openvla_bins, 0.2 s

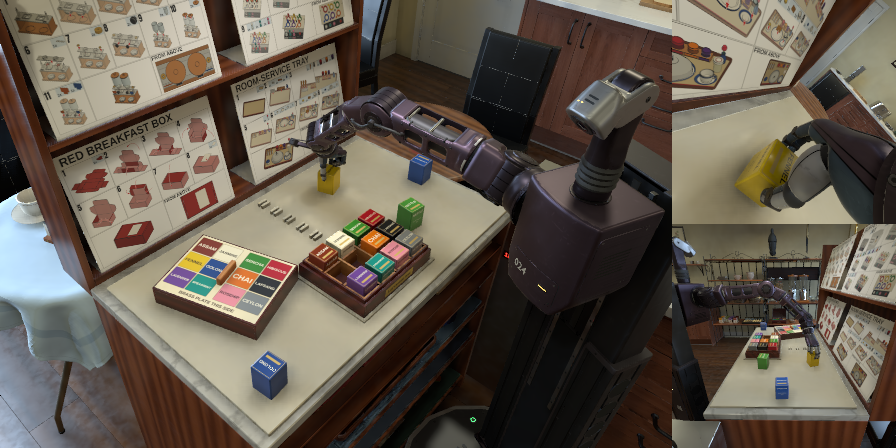R -21 -152 1623, -3 77 64, 40 -58 71, 50, tips 13 8 105, 20 70 105, 6 70 105, -8 34 55, -18 33 50. Base. Camera 994, 3 -77 -64

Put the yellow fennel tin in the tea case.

128 129 129 128 128 128 109 128 132 128 128 129 128 128 129 128 128 128 127 128 128 128 128 128 128
